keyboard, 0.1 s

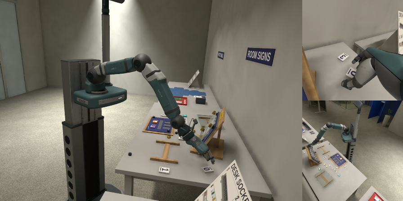R 314 545 885, 50 83 23, 39 2 -92, 42, tips 15 7 124, 15 86 125, 6 43 74. Base. Camera 606, 1 28 96, 100 -5 0

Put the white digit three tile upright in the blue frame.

> d19 f4 s14 e1 l1 x1
